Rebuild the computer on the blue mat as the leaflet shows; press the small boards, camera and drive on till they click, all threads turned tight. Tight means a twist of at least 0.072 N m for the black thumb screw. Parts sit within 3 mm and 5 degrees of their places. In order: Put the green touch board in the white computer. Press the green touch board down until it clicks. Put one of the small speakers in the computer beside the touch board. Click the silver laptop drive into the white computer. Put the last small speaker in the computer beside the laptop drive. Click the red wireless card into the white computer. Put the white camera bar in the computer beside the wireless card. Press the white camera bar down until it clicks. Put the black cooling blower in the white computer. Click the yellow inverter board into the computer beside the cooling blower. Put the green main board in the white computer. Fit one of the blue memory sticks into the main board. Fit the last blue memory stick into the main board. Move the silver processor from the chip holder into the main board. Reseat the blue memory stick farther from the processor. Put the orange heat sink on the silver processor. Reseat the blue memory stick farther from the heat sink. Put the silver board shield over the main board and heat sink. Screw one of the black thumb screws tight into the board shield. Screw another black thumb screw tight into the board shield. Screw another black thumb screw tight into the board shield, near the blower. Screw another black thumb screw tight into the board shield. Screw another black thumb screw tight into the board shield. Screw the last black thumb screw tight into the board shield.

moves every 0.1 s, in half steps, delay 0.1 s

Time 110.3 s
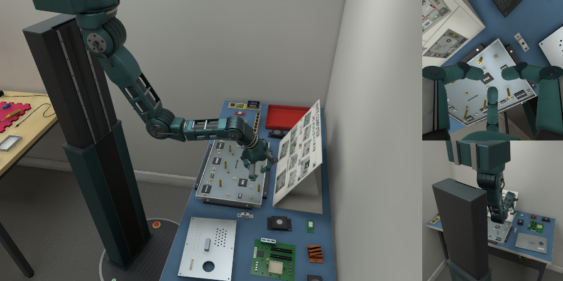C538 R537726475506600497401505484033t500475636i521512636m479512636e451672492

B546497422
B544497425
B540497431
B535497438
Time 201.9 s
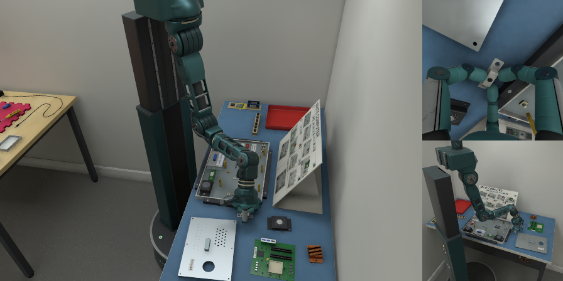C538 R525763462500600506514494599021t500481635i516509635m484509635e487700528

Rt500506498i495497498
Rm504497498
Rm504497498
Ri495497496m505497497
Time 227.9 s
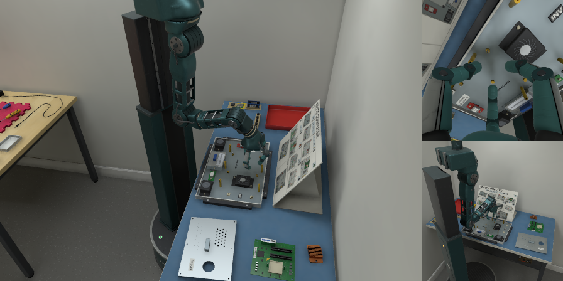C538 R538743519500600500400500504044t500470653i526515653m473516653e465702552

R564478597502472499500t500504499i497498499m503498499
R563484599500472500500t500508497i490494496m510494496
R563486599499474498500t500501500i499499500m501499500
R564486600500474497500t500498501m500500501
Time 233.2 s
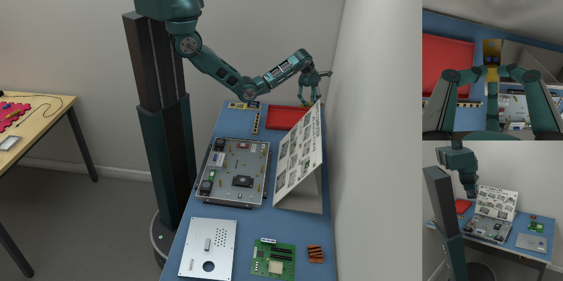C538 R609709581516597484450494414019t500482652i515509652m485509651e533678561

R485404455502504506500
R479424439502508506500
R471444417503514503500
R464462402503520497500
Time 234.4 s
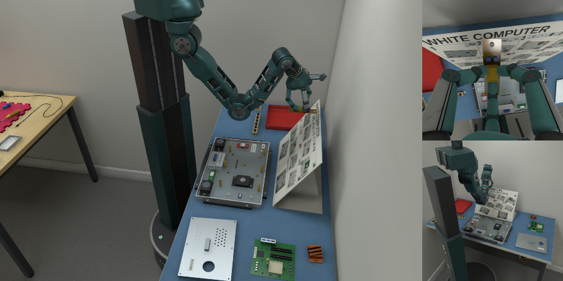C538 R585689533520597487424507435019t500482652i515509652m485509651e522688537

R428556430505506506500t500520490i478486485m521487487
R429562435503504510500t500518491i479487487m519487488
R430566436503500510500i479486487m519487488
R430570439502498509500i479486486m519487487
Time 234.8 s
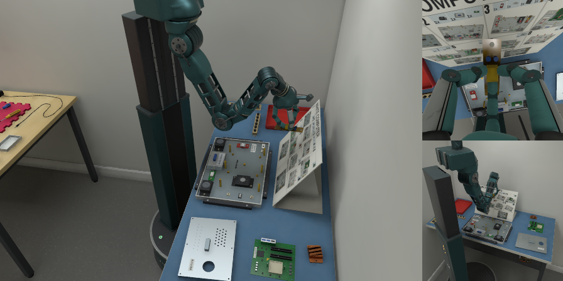C538 R569701519517598490421507439019t500482652i515509652m484509651e507695531

R428572440499498508500i479486486m519487488
R428572443498498507500i479486486m519487488
R428570443497498505500t500520490i478485485m521486487
R426570444497498503500t500523488i475484482m523485484
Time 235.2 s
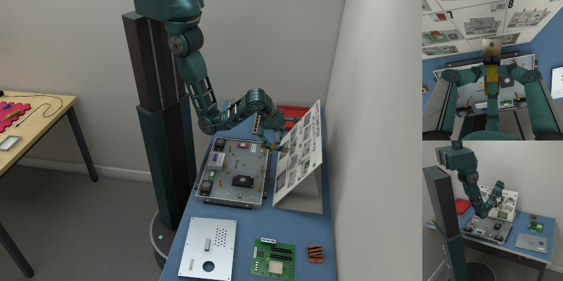C538 R555715507511599491422503438019t500482652i515509652m484509651e493700532

R428570446496496501500t500520490i478485485m521486487
R425572448494492500500t500519490i479486486m519487488
R423574450493490501500t500521488i477484483m522485485
R424572451494488502500t500524486i474483480m525484482
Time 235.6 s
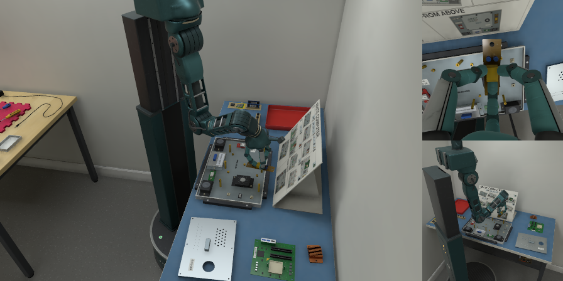C538 R539730495511599489424502435019t500482652i515509652m484509651e482702536

R430570455496488501500t500526485i471481478m527482480
R438566461497486500500i471481478m527482480
R453560472500488503500i472481478m527482480
R469546482503492503500i472481478m527482480
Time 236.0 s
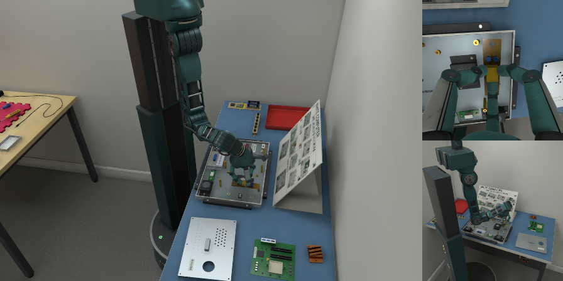C538 R525744486513598488430500429019t500482652i515508652m485509651e478703539

R484530490501496502500i472481478m527482480
R495516497t500523487i474483481m524484483
R500508500t500518491i480486487m519487488
Ri480486487m519487488
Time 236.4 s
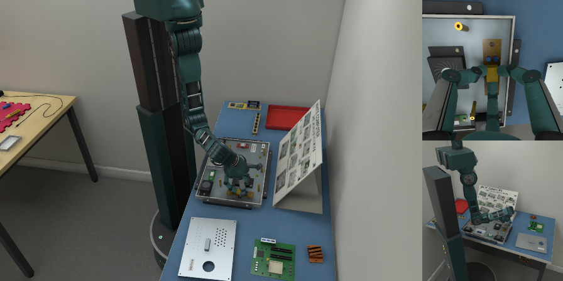C538 R521752484512599490433501426019t500482652i515508651m485509651e478702538

Ri480486487m519487488
Ri480485486m519487488
Rt500519490i480485486m519487488
Ri480485486m519487488
R500500500i480485486m519487488
R500502500503500503500i480485486m519487488
R498506501504498505500i480485486m519487488
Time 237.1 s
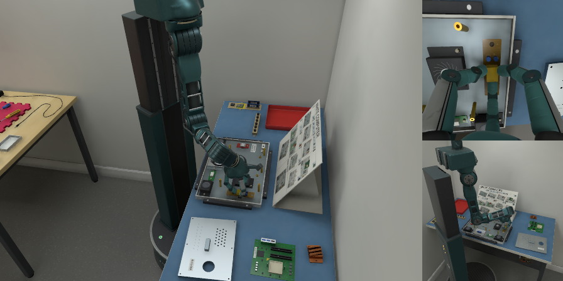C538 R521752484512599489433500426019t500482652i515509652m484509651e478702538

R497508500i480485486m519487488
R499508498i480485486m519486488
R502510499i480485486m518486488
R500512500i480485486m518486488
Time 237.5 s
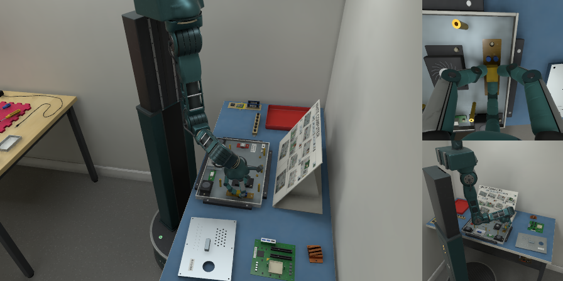C538 R520753484510599491434500425019t500482652i515509652m484509651e478702537

R498510501i480485486m518486488
Rt500520489i479484485m520485486
R500504500t500523488i476482482m523484484
Rt500525486i473481479m525482481
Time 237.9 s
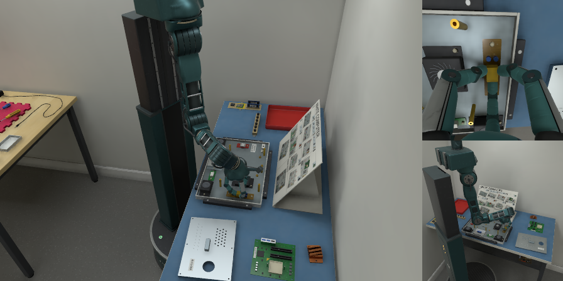C538 R520755484511599491434500425019t500482652i515509652m485509651e478702537

R500506500t500526485i472480478m527482480
R500510500i472480478m527482480
R500516500i472480478m526482480
R500520500i472480478m526482480
R500524500i472480478m526482481
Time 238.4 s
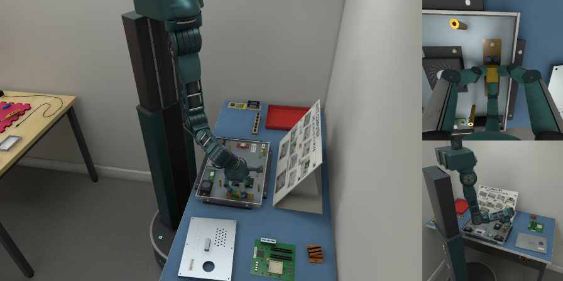C538 R520755484511599491434500425018t500482652i515508651m485509650e478702537

R500524500
R500526500
hold
R500524500
R500516500
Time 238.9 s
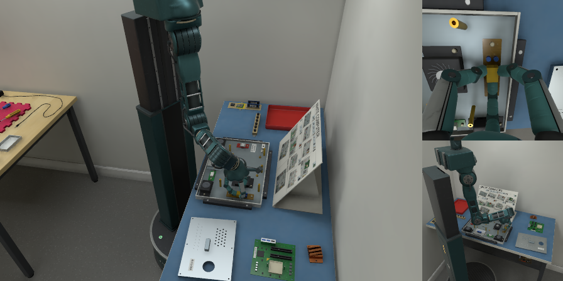C538 R520755484511599490434500425018t500482652i515508651m485508650e478702537

R500508500
R500504500
R500500500
hold
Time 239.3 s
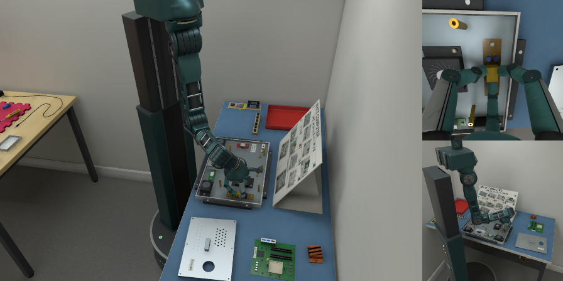C538 R520755484511599491434500425018t500482652i515508651m485508650e478702537

hold
R500500500t500518491i479488487m520489488
R500498500t500506498i492496497m507496497
Rt500499500i500500501m499500500
Ri501500500
Rt500499499i501501499m499501499
R500498500t500499499i501501499m499501499
R500486500t500495499i505503499m495503500
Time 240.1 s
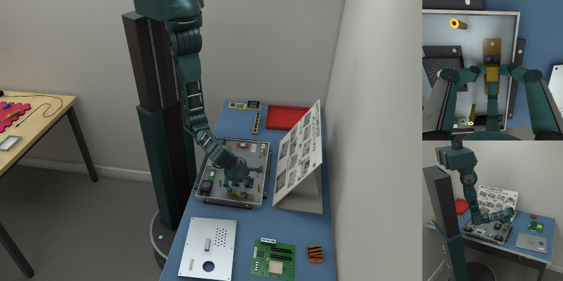C538 R520755484510599491434500425023t500480652i517510652m483510651e478702537

R500474500t500493500i507504500m494504501
R500480500m495503502
Rt500497501i503502501
hold
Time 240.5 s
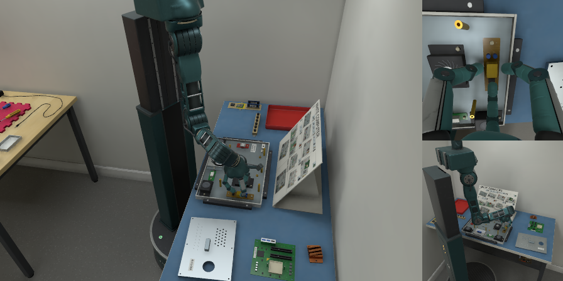C538 R520751484510599491434500425036t500473652i523513652m478513651e478702537

hold
R505488493487494500500
R508478485472484501500m499500500
R513478478462470501500
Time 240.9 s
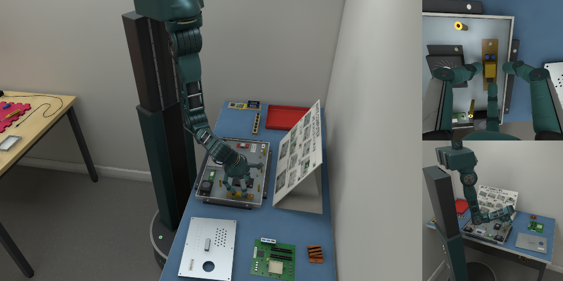C538 R521750483511598486436496424038t500472653i524514652m477513652e478702537

R515488474459458504500
R519496470457444508500
R519500470457436511500
R517502470460434515500
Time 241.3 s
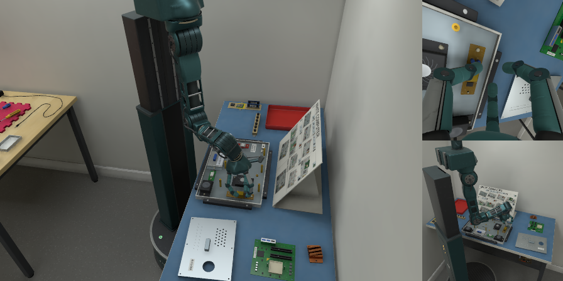C538 R524747476516591462464469412038t500472653i524514652m476514652e478703540

R511502472464434520500
R505500472465434527500
R501500470468436530500
R501504470472436532500
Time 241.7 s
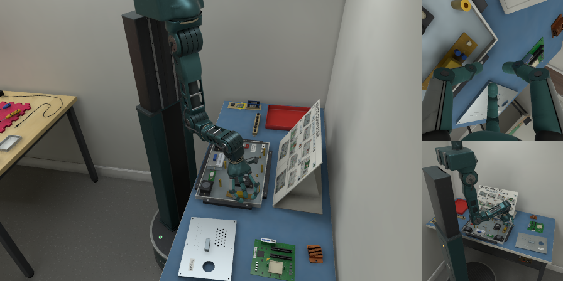C538 R526747470524582449512445417039t500472653i524514652m476514652e479703539

R502508475477434535500
R505514478484432537500
R509518479493432538500
R513520476502432540500
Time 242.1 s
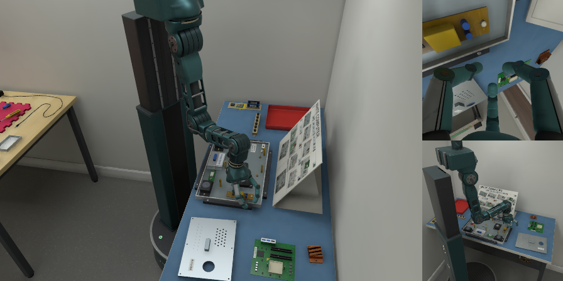C538 R527749465529581450560444443039t500472653i524514652m476514652e481702537

R517522470509432542500
R518518466515436542500
R519510463518438543500
R520494465522438542500
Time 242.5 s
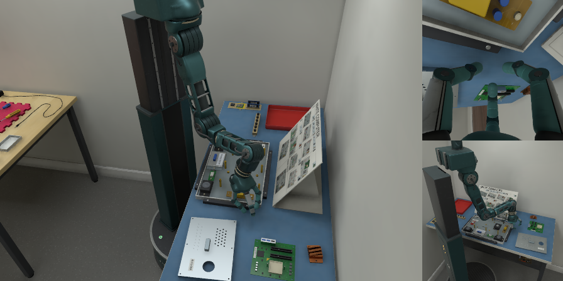C538 R530754459523592469592469477039t500472653i524514652m476514652e490699526

R522478468525438539500
R524466469524436535500
R524462466520430530500
R523470462515426521500
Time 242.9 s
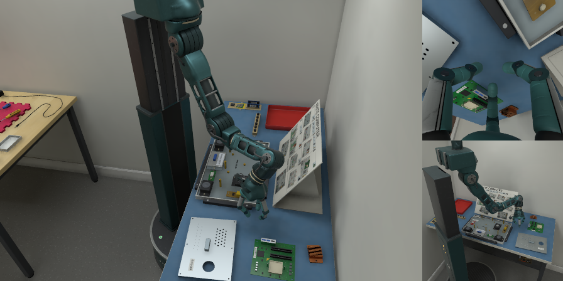C538 R534749453506599492598495518039t500472653i524514652m476514652e503690512

R522482455510424515500
R523494449502422509500
R521502448498422504500
R518508448496424501500
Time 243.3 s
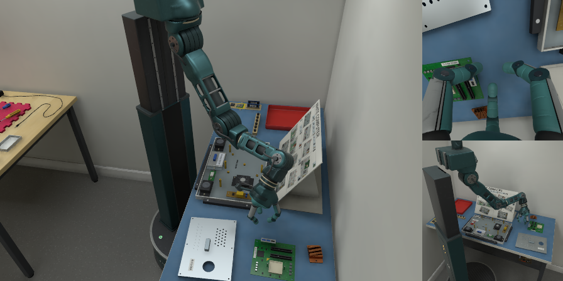C538 R539746443498600499575502567039t500472653i524514652m476514652e510684506

R518510450493428501500
R518512456490438501500
R514516464491450502500
R509524477491464502500
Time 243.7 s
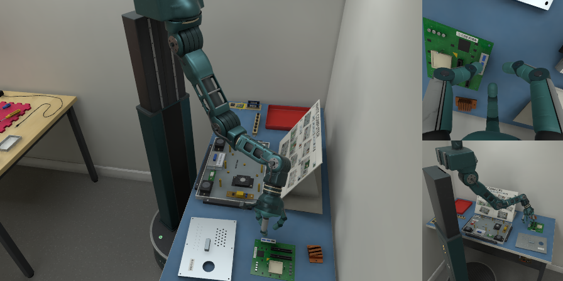C538 R542748433497600494536506593039t500472653i524514652m476514652e509684504

R507528486493478501500
R502522496
R502508499499498498500
hold
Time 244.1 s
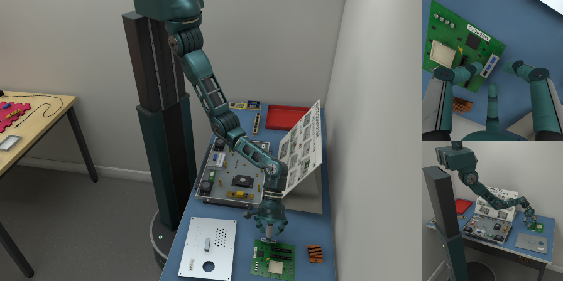C538 R543752431497600490522510597039t500472653i524514652m476514652e508684504

hold
R499512498499498498500
R497524497
R496528498
R499522498t500503500i498499500m502499500
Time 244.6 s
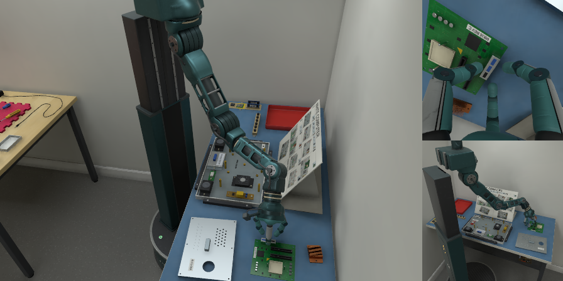C538 R543755431498599490521510597039t500472653i524514652m476514652e508684504

R502516499t500505500i496498500m504498500
R502512499t500505500i496498500
Rt500505500i496497500m504498500
Rt500505500i496497500m504498500
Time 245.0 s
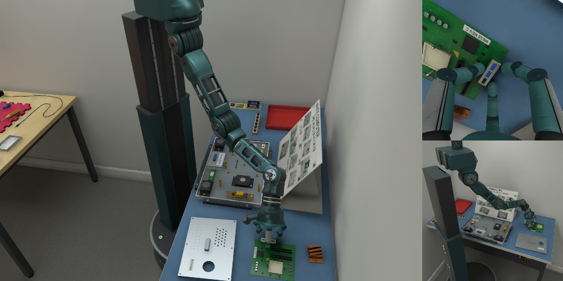C538 R543759430498599490521510597031t500477653i521512652m479512652e509683502

Rt500501500i496497500m504498500
Ri496497500m504498500
Ri495497500m504497500
Ri495497500m505497500
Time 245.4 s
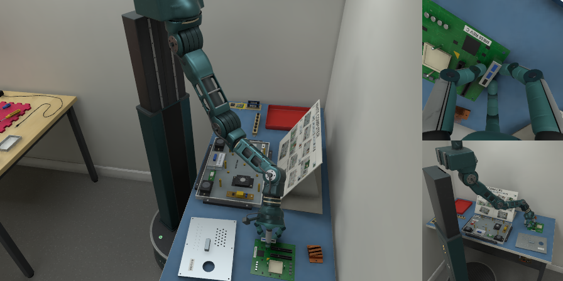C538 R543759430498599490521510597024t500478653i517510653m483510653e509683502

Ri495497500m505497500
Ri494497499m500500499
Ri494496499m499501499
Rt500501499i493496499
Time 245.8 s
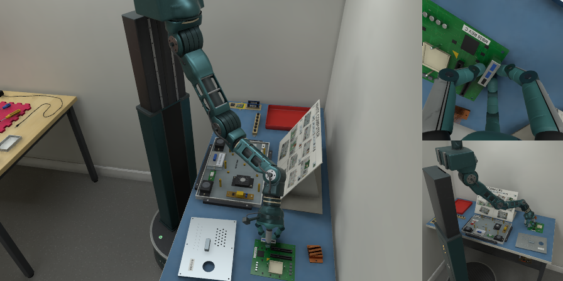C538 R543759430498599490521510597019t500477653i513508654m486508653e509683502

hold
Ri493496498
Rt500509496i489494493m508495496
Rt500522489i475485480m523487485
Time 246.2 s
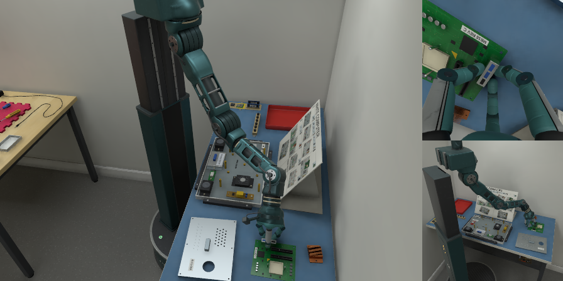C538 R543759430498599490521510597019t500476653i510506654m485509652e509683502

R500500500t500533481i464479465m534481472
Rt500535479i463479463m529483473
Rm527484475
Ri466480465
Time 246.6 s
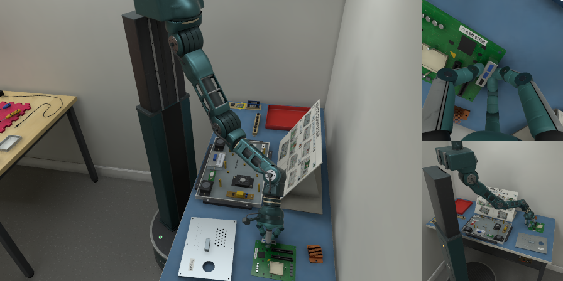C538 R543759430498599490521510597008t500476653i505503651m494503647e509683502

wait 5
R500496500
hold
R500498500
hold
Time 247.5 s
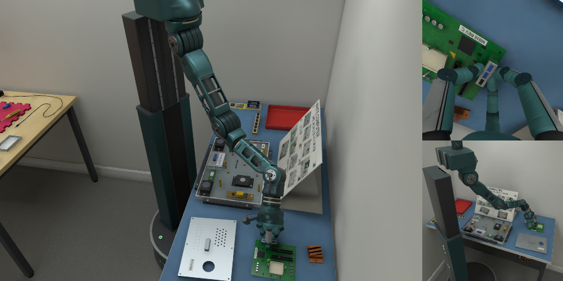C538 R543759430498600490521510597007t500476653i505503651m495503647e509683502

R500496500
R500480500
R498462507
R492454525503500497500
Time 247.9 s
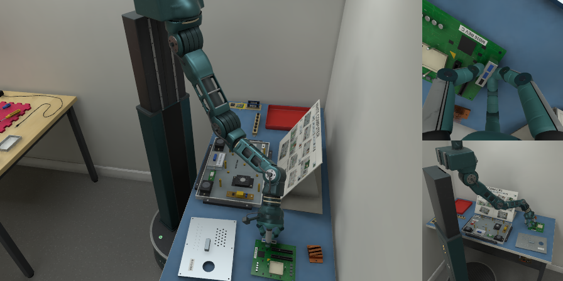C538 R543758430498600490521510597007t500476653i505503651m495503647e508683503

R485456547506500498500
R477460572509500498500
R471460590509500498500
R468464601507500496500
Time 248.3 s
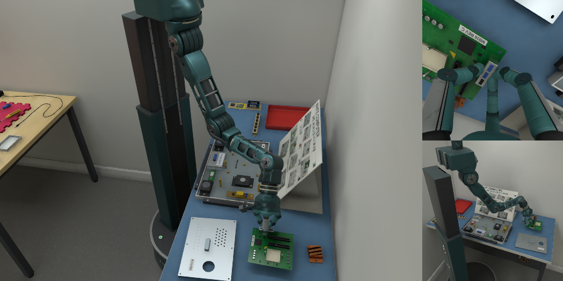C538 R540749439499600494522506597007t500476653i505503651m495503647e503690511

R469466605506502498500
R471474608504502499500t500517489i466480466m527484475
R474476606504500499500t500489507i501501502m493504505
R483488570t500492507i500500502m496502505
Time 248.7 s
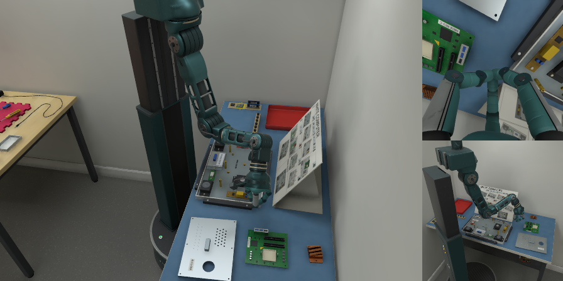C538 R534741460502600497523503597000t500493646i504502650m495503647e493698526

R494496526m496502505
R500502503t500500502m500500502
Rt500504501m503498501
R500500500500500500500t500505500m504498500
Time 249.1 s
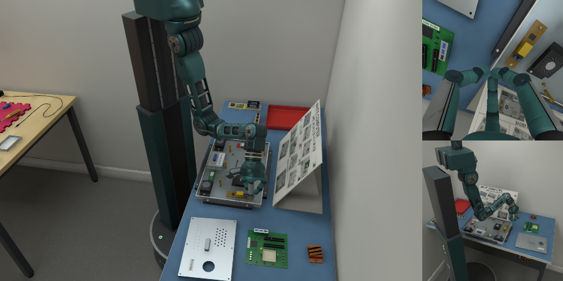C538 R532739469502600498522501597005t500485652i505503653m490506652e489700531

R500498500t500501500i505503500m499501500
R502494490t500494499i510506499m494504499
R506488474498500501500t500488499i514508499m489507499
R510496453497498503500t500485500i515509500m486508500
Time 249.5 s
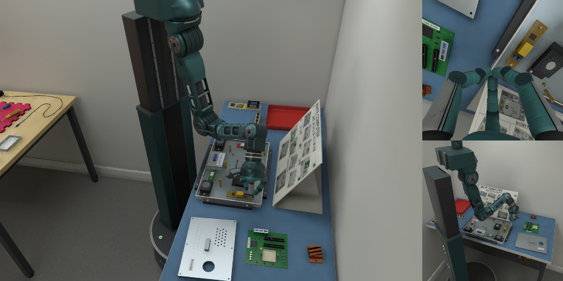C538 R532739468502600498522501598006t500487653i508505652m490506653e490700531

R514510436
R515524422495498504500
R518532414493498504500m498501500
R518540419493496504500
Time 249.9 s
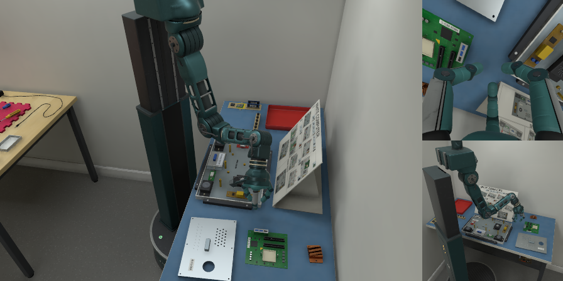C538 R535741456500600496521504598037t500473653i523513652m477513653e495697523

R515542432491498502500
R509542455491498502500
R505540478
R501528492
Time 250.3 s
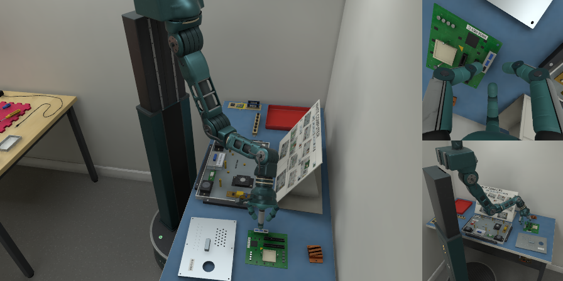C538 R538749442498600492519509598038t500472653i523514652m477514653e500693515

hold
hold
hold
R501512502497498500500
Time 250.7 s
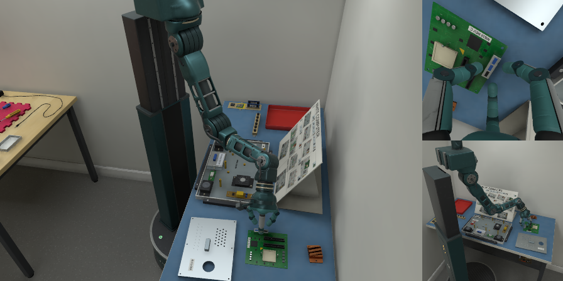C538 R538752441498600491519510598038t500472653i524514652m477514653e500693514

R500524503496496498500
R498528504
R498524501t500503500i498499500m503499500
R500518500t500505500i496497500m504497500
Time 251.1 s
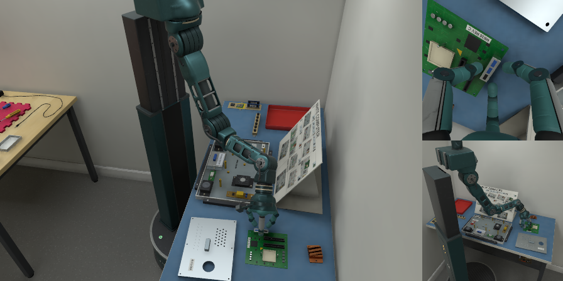C538 R538756441499599489517511598038t500472653i524514652m477514653e500693515

R499512498t500505500
R500506500t500505500i496497500m505497500
R500502500t500505500i496497500m505497500
Rt500501500i496497500
